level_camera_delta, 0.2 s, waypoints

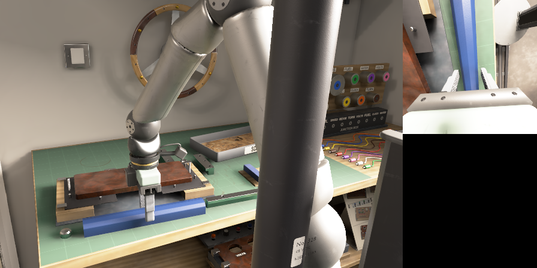R -124 451 727, 0 100 0, 36 0 -93, 52. Base. Camera 1333, 1 32 95, 100 -2 0

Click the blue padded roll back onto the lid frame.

R500502500500500500500 B500500500
